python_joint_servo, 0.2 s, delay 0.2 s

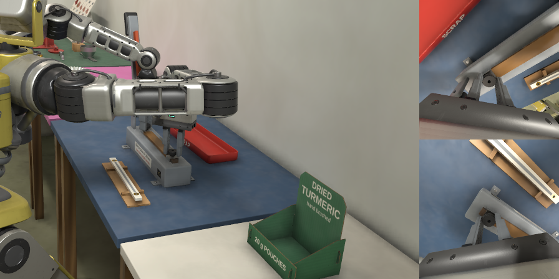R joints 98 56 -102 118 -88 84 -138, 386 -218 89, 0 0 -100, -33 94 0, 27. L joints 107 0 -120 69 118 -71 163, 492 -20 89, 0 0 -100, -97 -24 0, 28. Torso joints 332. Base. Camera -693 -1089 640, 77 54 -35, 59 -80 8
right.servo_j([1.718, 0.982, -1.773, 2.057, -1.536, 1.462, -2.415])
right.gripper.move(0.027)
left.servo_j([1.872, 0.004, -2.090, 1.204, 2.068, -1.234, 2.842])
left.gripper.move(0.028)
torso.move(0.332)
base.move(0.000, 0.000, 0.000)

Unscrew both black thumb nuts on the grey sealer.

right.servo_j([1.734, 0.978, -1.793, 2.056, -1.531, 1.452, -1.698])
right.gripper.move(0.042)
left.servo_j([1.833, 0.022, -2.023, 1.201, 1.994, -1.275, 2.146])
left.gripper.move(0.042)
